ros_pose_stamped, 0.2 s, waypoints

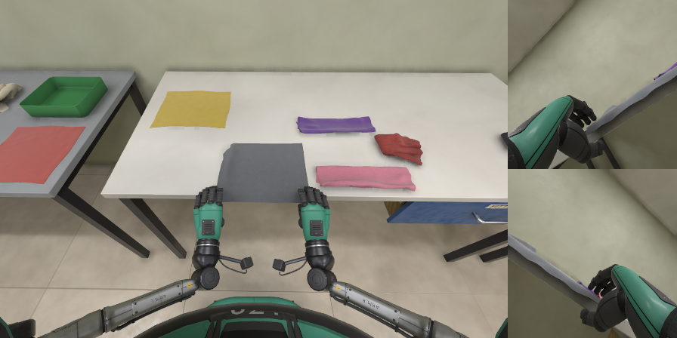R 423 -145 795, 86 1 -50, 50 0 86, 38, tips 15 20 124, 21 73 126, 4 73 125, -12 74 122, -28 76 109. L 427 106 793, 87 1 -50, -50 -1 -87, 38, tips 15 -20 124, 21 -73 125, 4 -73 126, -13 -73 122, -28 -75 109. Base. Head 0 49. Camera 104 0 1359, 61 0 -79, 0 -100 0
right_pose: {position: {x: 0.4234, y: -0.1450, z: 0.7945}, orientation: {x: 0.610, y: 0.616, z: 0.355, w: 0.349}}
right_gripper: {position: 0.0378}
right_thumb: {thumb_x: 0.0153, thumb_y: 0.0203, thumb_z: 0.1243}
right_index: {index_x: 0.0210, index_y: 0.0729, index_z: 0.1256}
right_middle: {middle_x: 0.0036, middle_y: 0.0732, middle_z: 0.1252}
right_ring: {ring_x: -0.0122, ring_y: 0.0738, ring_z: 0.1217}
right_little: {little_x: -0.0277, little_y: 0.0758, little_z: 0.1088}
left_pose: {position: {x: 0.4265, y: 0.1057, z: 0.7928}, orientation: {x: -0.616, y: 0.607, z: -0.353, w: 0.356}}
left_gripper: {position: 0.0382}
left_thumb: {thumb_x: 0.0152, thumb_y: -0.0202, thumb_z: 0.1241}
left_index: {index_x: 0.0207, index_y: -0.0735, index_z: 0.1254}
left_middle: {middle_x: 0.0038, middle_y: -0.0733, middle_z: 0.1255}
left_ring: {ring_x: -0.0129, ring_y: -0.0735, ring_z: 0.1217}
left_little: {little_x: -0.0278, little_y: -0.0752, little_z: 0.1090}
base: {forward: 0.0000, left: 0.0000, turn_left: 0.000}
head: {pan: 0.001, tilt: 0.850}

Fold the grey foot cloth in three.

right_pose: {position: {x: 0.4215, y: -0.1460, z: 0.7982}, orientation: {x: 0.610, y: 0.616, z: 0.355, w: 0.349}}
right_gripper: {position: 0.0290}
right_thumb: {thumb_x: 0.0146, thumb_y: 0.0235, thumb_z: 0.1250}
right_index: {index_x: 0.0210, index_y: 0.0669, index_z: 0.1256}
right_middle: {middle_x: 0.0036, middle_y: 0.0682, middle_z: 0.1252}
right_ring: {ring_x: -0.0122, ring_y: 0.0688, ring_z: 0.1217}
right_little: {little_x: -0.0277, little_y: 0.0698, little_z: 0.1088}
left_pose: {position: {x: 0.4256, y: 0.1047, z: 0.7975}, orientation: {x: -0.616, y: 0.608, z: -0.352, w: 0.356}}
left_gripper: {position: 0.0298}
left_thumb: {thumb_x: 0.0151, thumb_y: -0.0234, thumb_z: 0.1241}
left_index: {index_x: 0.0207, index_y: -0.0685, index_z: 0.1254}
left_middle: {middle_x: 0.0038, middle_y: -0.0683, middle_z: 0.1255}
left_ring: {ring_x: -0.0129, ring_y: -0.0685, ring_z: 0.1217}
left_little: {little_x: -0.0278, little_y: -0.0692, little_z: 0.1090}
